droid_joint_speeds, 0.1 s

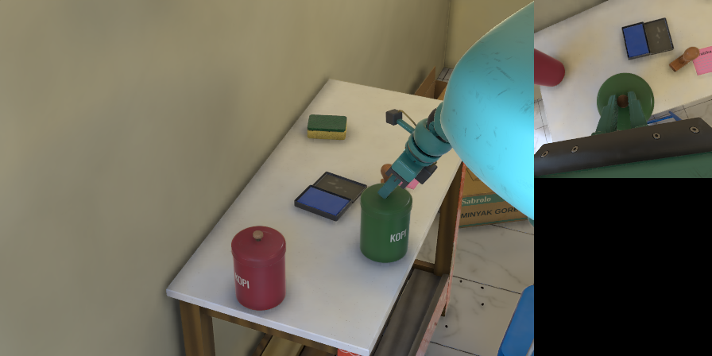R joints -4 5 6 29 23 -34 166, 650 -98 856, 44 24 -87, 47 -88 0, 18. Torso joints 752. Camera -486 782 1921, 71 -38 -59, -49 -87 -3

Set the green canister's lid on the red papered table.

[0.02, 0.01, -0.01, 0.02, -0.01, -0.04, 0.01, 1.00, 0.000]
